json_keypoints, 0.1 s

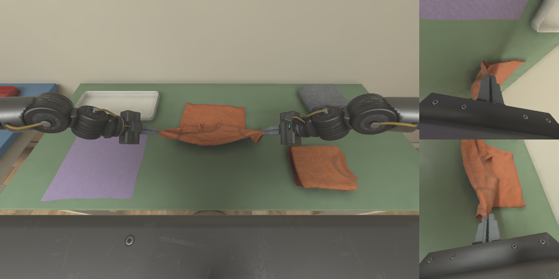R 471 -224 101, 40 55 -73, 88 -1 47, 2. L 472 220 101, 39 -55 -74, 88 0 47, 3. Base. Head 0 57. Camera 120 0 588, 54 0 -84, 0 -100 0
{"right": {"points": [422.9, -289.9, 189.1, 460.9, -223.8, 95.8, 480.5, -224.0, 106.3]}, "left": {"points": [425.6, 286.2, 189.4, 482.3, 219.9, 106.3, 462.3, 220.0, 95.7]}, "base": [0.0, 0.0, 0.000], "head": [0.000, 0.999]}

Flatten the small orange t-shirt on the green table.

{"right": {"points": [392.4, -287.3, 168.5, 429.4, -223.0, 73.2, 452.0, -223.3, 85.3]}, "left": {"points": [395.5, 284.2, 169.1, 451.6, 219.9, 84.2, 433.9, 220.0, 74.8]}, "head": [-0.003, 0.999]}
